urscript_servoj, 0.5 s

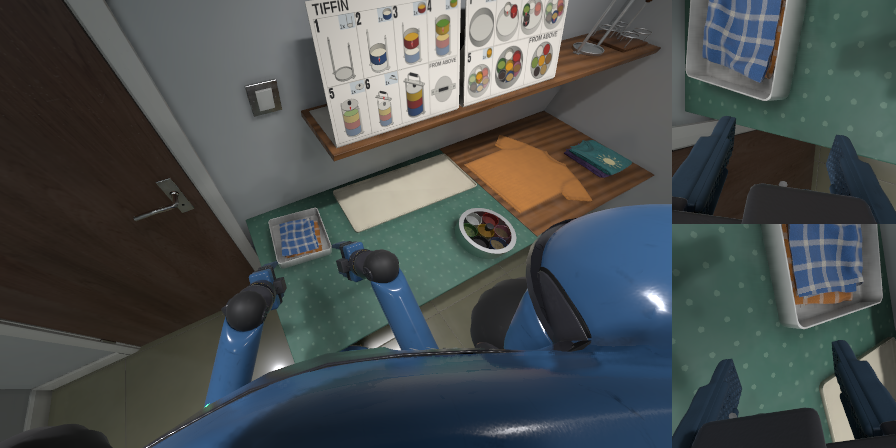R joints -12 -21 140 6 -82 -83, 399 -123 160, 56 23 -80, 81 3 58, 70. L joints -29 -19 138 -8 -83 -63, 390 74 161, 58 -17 -80, -81 -3 -58, 70. Torso joints 687. Base. Camera 96 -20 821, 54 -16 -83, -28 -96 0
servoj([-0.2144, -0.3720, 2.4363, 0.1023, -1.4225, -1.4438]) # right
rq_move(65) # right
servoj([-0.5138, -0.3391, 2.4161, -0.1350, -1.4428, -1.1059]) # left
rq_move(64) # left
set_torso([0.687])
set_base([0.000, 0.000, 0.0000])

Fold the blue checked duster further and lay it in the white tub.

servoj([-0.2144, -0.3727, 2.4350, 0.1018, -1.4210, -1.4447]) # right
servoj([-0.5124, -0.3382, 2.4160, -0.1342, -1.4462, -1.1064]) # left
set_base([0.000, 0.000, -0.0001])
